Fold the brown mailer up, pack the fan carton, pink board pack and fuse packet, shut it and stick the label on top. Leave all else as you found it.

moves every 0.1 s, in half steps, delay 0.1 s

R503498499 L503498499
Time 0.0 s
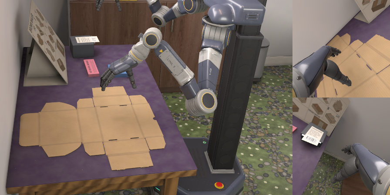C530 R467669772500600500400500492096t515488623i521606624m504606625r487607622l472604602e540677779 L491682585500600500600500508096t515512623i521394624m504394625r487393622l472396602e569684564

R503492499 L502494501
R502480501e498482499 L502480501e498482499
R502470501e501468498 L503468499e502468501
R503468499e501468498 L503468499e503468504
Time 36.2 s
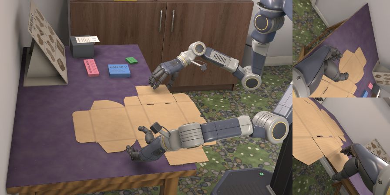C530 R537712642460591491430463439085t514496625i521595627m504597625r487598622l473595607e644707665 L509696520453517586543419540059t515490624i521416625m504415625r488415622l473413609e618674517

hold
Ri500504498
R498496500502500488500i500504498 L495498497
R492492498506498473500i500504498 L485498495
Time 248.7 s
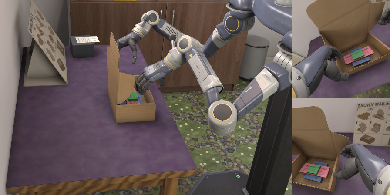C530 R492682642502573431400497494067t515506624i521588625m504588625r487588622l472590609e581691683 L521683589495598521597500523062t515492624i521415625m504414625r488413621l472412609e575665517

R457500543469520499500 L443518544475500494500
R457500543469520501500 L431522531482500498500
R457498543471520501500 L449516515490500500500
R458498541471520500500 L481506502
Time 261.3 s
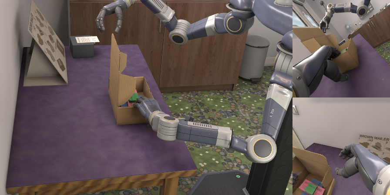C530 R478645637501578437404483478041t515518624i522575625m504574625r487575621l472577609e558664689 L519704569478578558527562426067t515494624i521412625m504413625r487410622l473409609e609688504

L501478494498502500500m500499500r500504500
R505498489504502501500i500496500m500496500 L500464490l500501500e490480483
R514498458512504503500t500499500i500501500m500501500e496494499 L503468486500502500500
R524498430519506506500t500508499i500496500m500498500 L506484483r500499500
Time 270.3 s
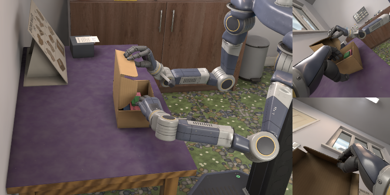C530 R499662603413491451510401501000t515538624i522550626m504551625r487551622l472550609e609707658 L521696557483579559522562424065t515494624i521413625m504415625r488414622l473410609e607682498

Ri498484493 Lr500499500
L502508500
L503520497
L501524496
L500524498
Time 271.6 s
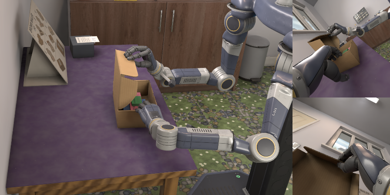C530 R500662603413491451510401501000t514538624i520550625m504551625r487551622l472550609e609706659 L521702556481577561521564426072t515495624i521409625m504406625r488412622l473410609e608684500

R503496497503502470500t500499500i501500500m500501500r500500501l500501500 L498520508m500514500
R506492493505502462500t500498500i500501501m500502500r500501500l500502500 L501522506i500507501m499514500
R506490491505502460500t500498500i500503501m500503500r500503500l500503500 L501522506m499515500
R504488493503502460500t501497500i501504501m500504500r500503499l500503500 Li500508501m499516500
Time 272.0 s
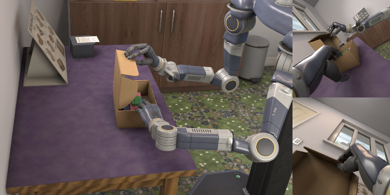C530 R500661603413506452494400498002t514535625i521551626m504553626r487553623l472551609e614707655 L521702556481577562520564426071t515495624i521410625m504407625r488412622l473410609e608684500

R502488499503504462500t501492500i500512500m500507499r500508499l499515500 Lm500517500
R501490502505502462500t501485500i501523499m500521501r500517499l500520500 Lm500518499
R498490501505500462500t500479500i499530495m501522500r499528498l501522500 Li500508500m500519499
R496490501505500462500t500475500i499523498m501522499r501530497l500523500 Li500509500m500520499
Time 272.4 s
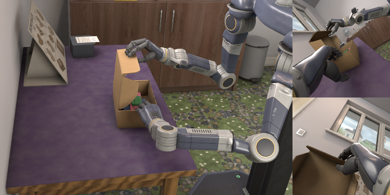C530 R502659602418533454465406495022t515527625i522564627m504564626r486564622l471566610e608705665 L521701556481576562520565427071t515495624i521410626m504407625r488412622l473410609e608685500

R496490499505500462500t500474499i499522499m500519499r503526498l500523497e403450572 Lm500520498
R494492499507502463500t500484499i500514501m500517499r502514500l501516496e400442559 Lm500520498
R492494500507502463500i500507501m500511500r500504501l501508497 Lm500521498
R488496499509502463500t500499500m500505500r499500501
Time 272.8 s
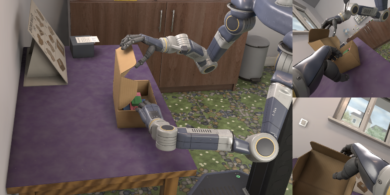C530 R501658602430556456441420492081t515498624i521595625m504592625r488598620l471594607e587695681 L521701556481576562520565427069t515495624i521412625m504409625r488412622l473410609e608685501

R484500496511504463500 Lm500522497
R484502496512506464500r500500501
R484504496512504464500 Lm500523497
R486506497512504466500
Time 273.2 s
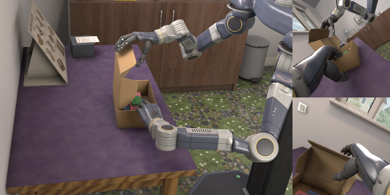C530 R499659601448576462421440489085t515497624i521596626m504597625r487598621l472597606e569681684 L521701556481576562520565427069t515495624i521412625m504409625r488412622l473410609e608685501

R490512498512504466500e447444490 Lm500523497
R499514498514504466500 Lm500524497
R506514499514504466500
R524514502511504472500 Lm500525496
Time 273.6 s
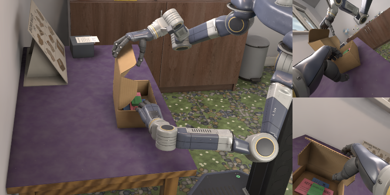C530 R498661601469591471408464487085t515497624i521596626m504597625r488598622l472597606e557669682 L521701556481576562520565427068t515495624i521413625m504410625r488412622l473410609e608685501

R544514506506502481500 Li501507500
R559514510503500486500 Lm500525496
R568518509501500486500e508506508 Li501506500
R566524509502500482500i500499500 Lm500525496
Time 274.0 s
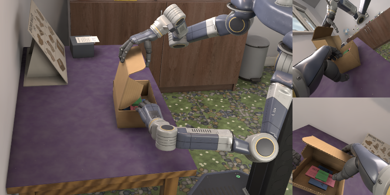C530 R507665602484596476403480487086t515497624i521597626m504598625r488598622l472597606e554667680 L521701556481576562520565427068t515495624i521413625m504410625r488412622l473410609e608685501

R562532508505500481500r500499500 Lm500526496
R546538506504500482500m500498500 Li501505501
R526540502505500489500
R502542499505500495500r500499500 Lm500526495
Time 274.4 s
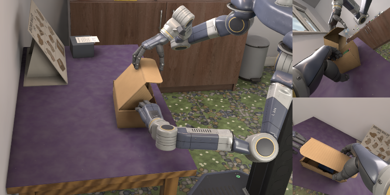C530 R520671604495598478401492487086t515497624i521597626m504598625r488598622l472597606e557670681 L521701556481576562520565427067t515495624i521414625m504411625r488412622l473410609e608685501

R482542496506500501500m499498500 Li501504500
R470540495503500503500r500499500 Lm500527495
R464540496501500504500e515514508
R462540495499500504500t500507501m500498501 Li501503500
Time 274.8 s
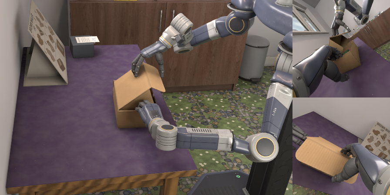C530 R518679604495598482401493486091t515491623i521597625m504598625r488598621l472597606e560674681 L521701556481576562520565427067t515495624i521414625m504411625r488412622l473410609e608685501

R462536495t500507501m500498501
R472526496
R486514497t500508502 Lm500527494
R494506499t500508502m500497501 Li501502500m501528494
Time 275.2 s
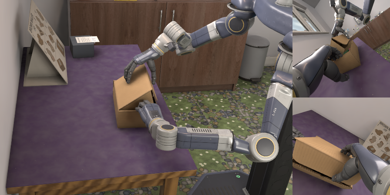C530 R511686603493598481401491486089t515493623i521596626m504598625r488597621l472597606e562676682 L521701556481576562520565427067t515495624i521414625m504411625r488412622l473410609e608685501

Rt500508502
Rt500508501m500497501 Li501501501
Rt500505501m500498501 Li500501501
Rt500506501i500498500m500498500r500499500l500496502 Lm500528494
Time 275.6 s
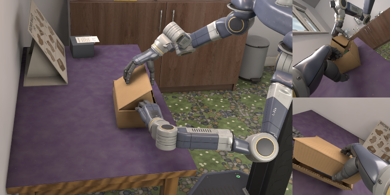C530 R511686603493598481401490486086t515496624i521596626m504598625r488597621l472597606e562677682 L521701556481576562520565427067t515495624i521414625m504411625r488412622l473410609e608685501

Rt500507501i500496501m500497500r500498500
R499510498506500499500 Li500501500m500529494
R499518496513502499500
R499524496512502494500i500498500r500498500 Li501500500
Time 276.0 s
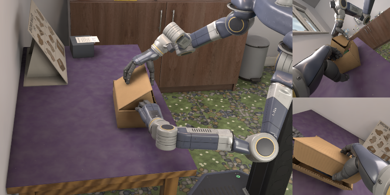C530 R511686603493598483401490486085t515497625i521595626m504598625r488596621l472593608e562676681 L521701556481576562520565427067t515495624i521414626m504411625r488412622l473410609e608685501

R499526498507500487500 Li501500500
R498524500505500479500r500498500
R498520500505500470500m500498501 Li501499500
R498518500504500474500t500506501i499500500
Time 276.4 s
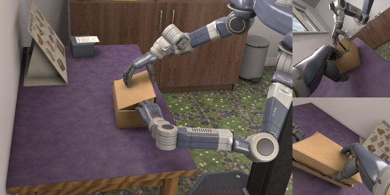C530 R512689603498599489401497486086t515496624i521594626m504598624r488594621l472593608e559675679 L521701557481576562520565427067t515495624i521414625m503411625r488412622l473410609e608685501

R498514500502500484500t500506501i500501500r500499500
hold
Rt500504501i501500500r500503500l500503499 Li500499500
Rt500497499i500502499m500499500r500504500l500504498
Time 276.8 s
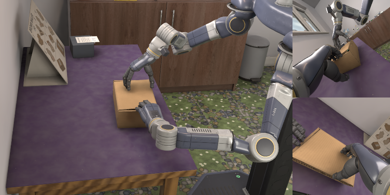C530 R512691603508599491401507486081t515500625i521594626m504597625r488593621l472593608e557674678 L521701556481576562520565427067t515495624i521413625m504411625r488412622l473410609e608685500

Rt500494499i500504499m499501500r500505500l500505498
R506504499501500494500i500504500m499502500r500504500l500504498
R512508501500500490500e498494501 Li501498500m501530493
R514512501501500488500
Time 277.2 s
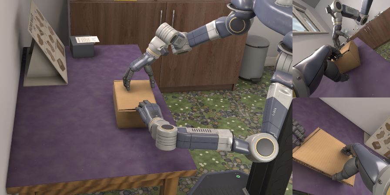C530 R512692603510599491401509486088t515496624i521598625m504599625r488598621l472597606e557674677 L521701556481576562520565427067t515495624i521413625m504411625r488412622l473410609e608685501

R512516501501500486500m500498501
R510522500502500484500m499496502
R510532500503500480500m499493503
R510536500m499491503
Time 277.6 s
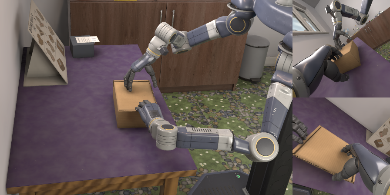C530 R514692603515598491402514486092t515495624i521599626m504605623r488600621l473597606e557673677 L521701557480576562520565427068t515495624i522411625m504411625r488412622l473410609e608684501

Rm499489504
R508520500502500482500m499487505 L500516500i499501500m501529494
R508496500m499486506 L500500498e497486487
R508468500m499484505 L501482494e496482483
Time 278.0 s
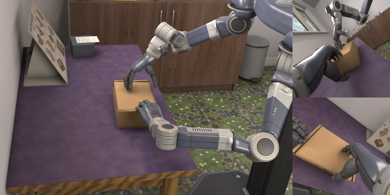C530 R515692603516598492402515487093t515495624i521599626m505607623r488600621l473597606e556672677 L521701557481576562520565426068t515495624i521411625m503412625r488412622l473410609e608684501

R506440499m499486503 L503468488e496480483
R506440499m500500499 L507446487m500488504e496478483
R506470501m500506498 L508442483m500480505e494476482
Rm500508498 L505460489m500480505
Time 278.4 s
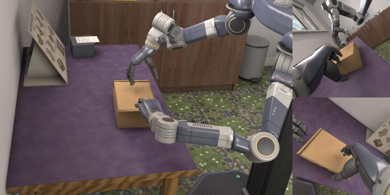C530 R516682603523597493403522487085t515495624i521599626m504591628r488600621l473597606e551666675 L521694554482579559521562424055t515494624i521412625m504436621r488412622l473410609e608681497

L501484496m500486502
hold
L502500500
hold
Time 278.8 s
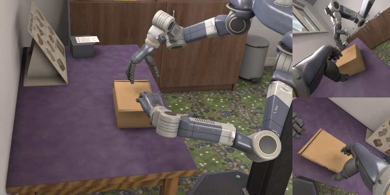C530 R516682603524597492404523487089t515495624i521599626m504599626r488600621l473598606e551666675 L521689553483579559522561424066t515494624i521412625m504414626r488412622l473410609e607679495

hold
hold
R501502502
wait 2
R518496539498492508500
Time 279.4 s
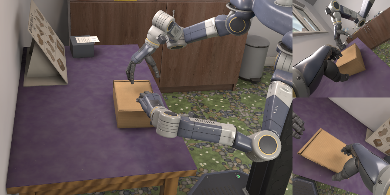C530 R516682603524597492404523487089t515495624i521599626m504599626r488600621l473598606e551666675 L521689553483579559522561424067t515494624i521412625m504413626r488412622l473410609e607679495

R533494579498484516500 L507498497500498500500
R537494597495482519500e577536584 L530492478497488497500
R538494595495480519500e589536578 L554488453494476492500
R538494591497480520500e600538566 L565488439492470490500
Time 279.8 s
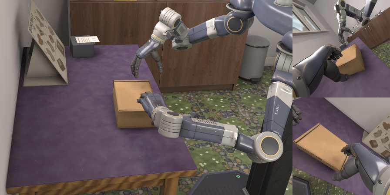C530 R520681617515599492403513478089t515495624i521599626m504599626r488600621l473598606e562672687 L524689551481580557525560424067t515494624i521412625m504413626r488412622l473410609e611680494

R538494591498480518500e607540553 L565488439492468490500
R536496593498480518500e614542539 L565488441492468490500
R534496594498482518500e618542521 L565488441492470492500
R536496594496482518500e618540503 L565486441492470492500
